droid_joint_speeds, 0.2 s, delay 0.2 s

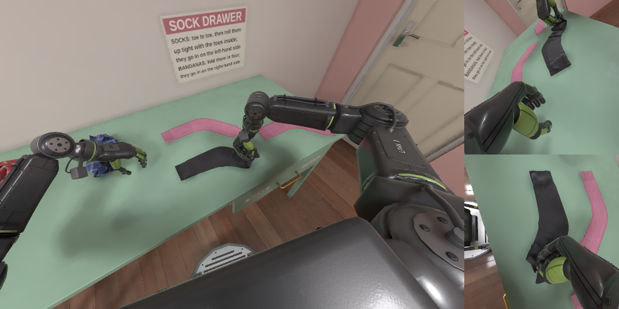R joints 76 49 -83 106 79 -82 7, 421 -206 234, -33 -38 -86, 56 66 -50, 0, tips 16 47 121, 22 58 125, 3 55 124, -12 51 122, -28 53 110. L joints 44 46 -38 91 83 -75 -41, 507 224 232, 1 0 -100, -39 92 0, 38, tips 15 -20 124, 21 -73 125, 4 -73 126, -12 -73 122, -28 -76 109. Torso joints 399. Base. Head -18 52. Camera 94 -23 723, 58 -19 -79, -31 -95 0

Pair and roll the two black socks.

[0.09, -0.67, -0.20, -0.79, 0.08, -0.50, -0.11, 1.00, 0.000, 0.000, 0.000, 0.000, 0.000, 0.000, 0.000, 0.000, 0.000, 0.000, 0.000, 0.000, 0.000, 0.000, 0.000, 0.00, 0.00, 0.00, 0.01, 0.00, 0.00, 0.00, 0.60, 0.000, 0.000, 0.000, 0.000, 0.000, 0.000, 0.000, 0.000, 0.000, 0.000, 0.000, 0.000, 0.000, 0.000, 0.000, 0.000, 0.000, 0.000, 0.00, 0.00, 0.00]
